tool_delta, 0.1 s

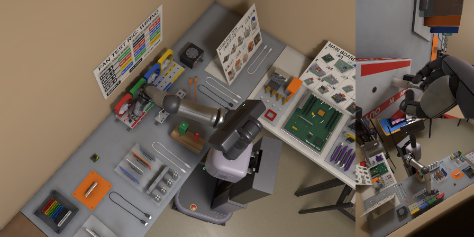R -183 1586 637, -57 82 5, -9 -1 -100, 6, tips 14 26 90, 15 53 92, 5 37 65, -8 34 55. Base. Camera 2443, 4 93 36, 100 -5 0

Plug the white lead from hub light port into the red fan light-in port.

R500501501500500500501t500500500i500500500m500500500r500500500 B500500500
